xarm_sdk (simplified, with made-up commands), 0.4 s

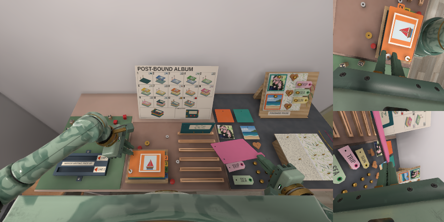R 259 -350 955, 88 13 -46, 46 4 89, 1. L 306 149 918, 0 -36 -93, -100 0 0, 14. Base. Head 0 54. Camera 107 0 1472, 58 0 -81, 0 -100 0
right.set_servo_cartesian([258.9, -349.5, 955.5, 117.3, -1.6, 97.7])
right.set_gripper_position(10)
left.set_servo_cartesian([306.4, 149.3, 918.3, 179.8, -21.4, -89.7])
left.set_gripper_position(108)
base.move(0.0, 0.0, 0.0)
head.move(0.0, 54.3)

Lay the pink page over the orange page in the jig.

right.set_servo_cartesian([259.0, -349.5, 955.5, 117.2, -1.6, 97.7])
right.set_gripper_position(0)
left.set_servo_cartesian([306.8, 148.6, 899.1, 179.8, -21.3, -89.7])
left.set_gripper_position(0)
head.move(0.1, 54.3)
